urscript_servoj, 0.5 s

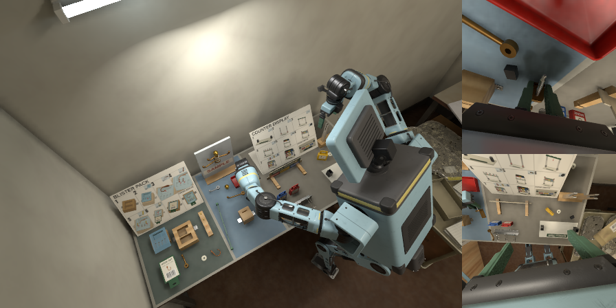R joints 148 27 -73 94 -59 115 -102, 417 -116 432, 0 0 -100, 0 -100 0, 110. L joints 113 28 -104 58 107 -99 25, 543 275 28, -48 4 -88, -6 -100 -1, 22. Torso joints 385. Base. Camera 78 730 1394, 47 -33 -82, -69 -71 -11
servoj([2.5770, 0.4660, -1.2824, 1.6341, -1.0342, 2.0125, -1.7806]) # right
rq_move(0) # right
servoj([1.9699, 0.4972, -1.8210, 1.0089, 1.8653, -1.7328, 0.4417]) # left
rq_move(203) # left
set_torso([0.385])
set_base([0.000, 0.000, 0.0000])

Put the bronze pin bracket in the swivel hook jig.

servoj([1.9641, 0.5009, -1.8201, 1.0151, 1.8621, -1.7258, 0.4444]) # left
rq_move(254) # left
